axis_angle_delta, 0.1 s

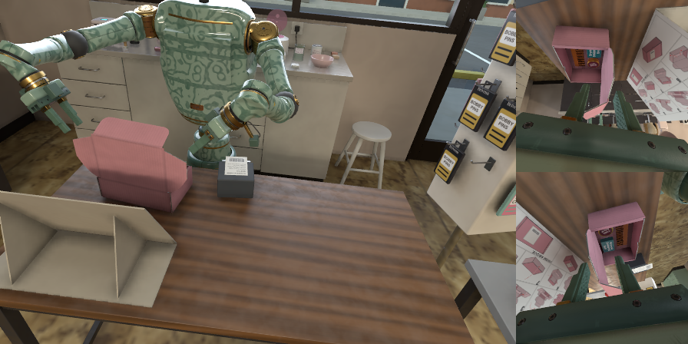R 619 -165 231, -4 57 -82, -100 -7 0, 40. L 591 221 241, 12 -67 -73, 98 -2 17, 39. Base. Camera 1264 559 686, -80 -20 -57, -29 95 8

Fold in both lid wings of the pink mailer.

right position: 0.0 0.0 0.0
left position: 0.2 -0.1 -0.7; rotation: 0.51 0.76 0.40 10.7
base: 0.0 0.0 0.0
